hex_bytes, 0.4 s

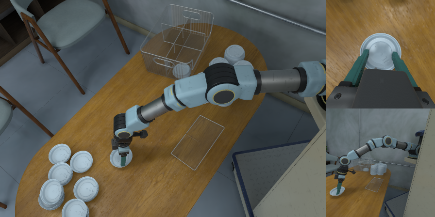R -265 1060 446, -24 97 -6, -22 0 97, 55. Camera 1096, -7 84 53, 100 9 0

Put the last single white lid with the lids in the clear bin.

82F8047558008008004A2
